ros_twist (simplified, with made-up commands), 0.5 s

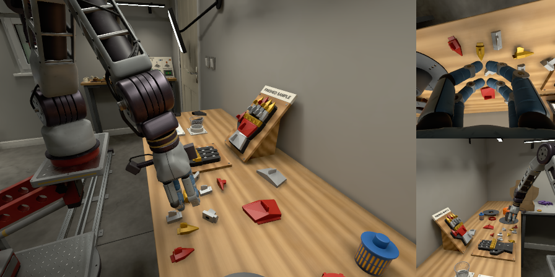R 605 -454 86, 25 -5 -97, 19 98 0, 4, tips 18 -12 145, 18 8 144, -18 9 144, -18 -10 144. Base. Camera 519 -801 409, 33 84 -43, 93 -36 0

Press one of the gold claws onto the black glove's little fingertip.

twist: {linear: {x: -0.008, y: -0.016, z: -0.042}, angular: {x: 0.00, y: -0.02, z: -0.02}}
gripper: {position: 0.017}
thumb: {thumb_x: 0.000, thumb_y: 0.000, thumb_z: 0.000}
index: {index_x: 0.000, index_y: 0.000, index_z: 0.000}
middle: {middle_x: 0.000, middle_y: 0.000, middle_z: 0.000}
ring: {ring_x: 0.000, ring_y: 0.000, ring_z: 0.000}
cmd_vel: {linear: {x: 0.000, y: 0.000}, angular: {z: 0.000}}
